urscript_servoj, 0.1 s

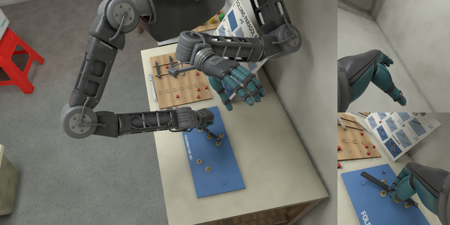R joints 29 56 -87 118 61 -34 -41, 224 -94 59, -1 3 -100, -11 99 3, 2, tips 15 34 124, 16 58 126, 6 44 70, -10 40 63. L joints 53 -6 -80 111 -43 -104 65, 446 -154 505, 84 0 -55, -55 0 -84, 96, tips 15 12 123, 21 -106 124, 4 -106 125, -13 -107 122. Torso joints 536. Base. Camera 702 -471 1048, -52 25 -82, 57 82 -11
servoj([0.5148, 0.9700, -1.5189, 2.0587, 1.0699, -0.6006, -0.7117]) # right
rq_move(249) # right
set_thumb([0.015, 0.034, 0.124]) # right
set_index([0.016, 0.058, 0.126]) # right
set_middle([0.006, 0.044, 0.070]) # right
set_ring([-0.010, 0.040, 0.063]) # right
servoj([0.9224, -0.1050, -1.4045, 1.9392, -0.7438, -1.8108, 1.1293]) # left
rq_move(0) # left
set_thumb([0.015, 0.012, 0.123]) # left
set_index([0.021, -0.106, 0.124]) # left
set_middle([0.004, -0.106, 0.125]) # left
set_ring([-0.013, -0.107, 0.122]) # left
set_torso([0.536])
set_base([0.000, 0.000, 0.0000])

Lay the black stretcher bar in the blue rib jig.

servoj([0.5340, 0.9618, -1.5506, 2.0393, 1.0711, -0.5786, -0.7106]) # right
rq_move(255) # right
set_thumb([0.015, 0.035, 0.124]) # right
set_index([0.016, 0.056, 0.125]) # right
set_middle([0.006, 0.044, 0.071]) # right
set_ring([-0.010, 0.040, 0.064]) # right
servoj([0.9216, -0.1048, -1.4053, 1.9388, -0.7444, -1.8106, 1.1305]) # left
set_base([0.000, 0.000, -0.0003])
